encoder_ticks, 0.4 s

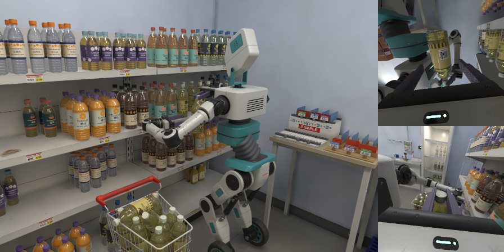R joints 50 9 -39 127 83 -64 -7, 272 157 1112, -17 97 -17, 98 17 1, 30. L joints 7 62 -12 98 -23 96 90, 303 222 974, -32 -94 8, 95 -32 2, 115. Torso joints 279. Base. Camera -947 1375 1423, 70 -66 -28, -68 -73 3
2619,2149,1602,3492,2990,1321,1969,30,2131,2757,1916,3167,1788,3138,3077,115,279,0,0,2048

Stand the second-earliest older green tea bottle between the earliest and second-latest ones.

2628,2278,1758,3573,3036,1265,2069,0,2065,2695,1970,3266,1826,2945,3028,66,279,0,0,2048
